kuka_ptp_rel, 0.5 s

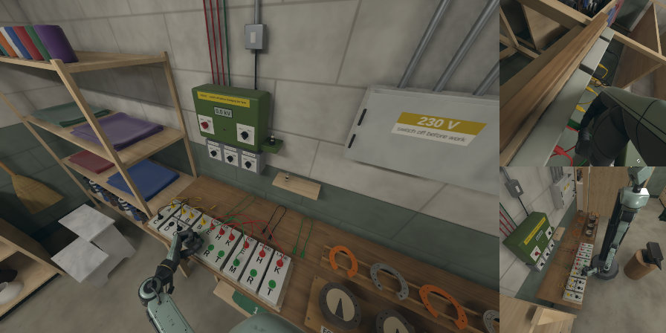R joints 12 1 95 -79 -67 -3, 472 -336 87, -42 -89 -18, 90 -43 1, 0, tips 21 45 129, 25 66 131, 8 53 81, -14 48 73. Torso joints 645. Base. Head -62 38. Camera 69 -75 838, 37 -70 -62, -88 -47 0

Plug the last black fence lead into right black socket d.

PTP_REL {A1 -0.87, A2 0.06, A3 1.79, A4 0.46, A5 -1.15, A6 -1.93}
GRIP(7.6)
SET_thumb({thumb_x 0.9, thumb_y -7.3, thumb_z 0.0})
SET_index({index_x -1.0, index_y 8.9, index_z -0.5})
SET_middle({middle_x 0.0, middle_y -0.8, middle_z 6.7})
SET_ring({ring_x 0.0, ring_y -0.1, ring_z 5.9})
